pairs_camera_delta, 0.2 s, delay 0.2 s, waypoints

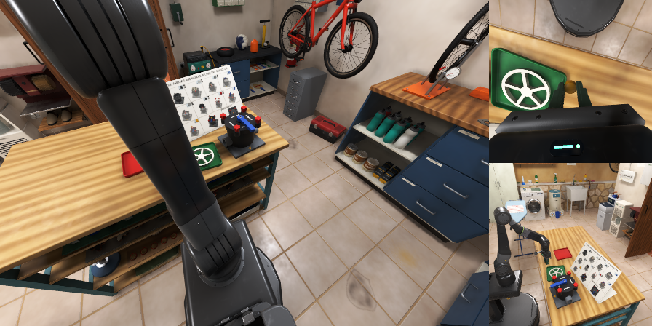R -268 15 688, 0 66 75, -65 57 -50, 22. Base. Camera 586, 0 -67 -74

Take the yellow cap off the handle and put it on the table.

position x=-29 y=+39 z=+2 rotation rx=-0.6 ry=-0.3 rz=+0.2 grip=-22 | base forward=+0 left=+0 turn_left=+0.0
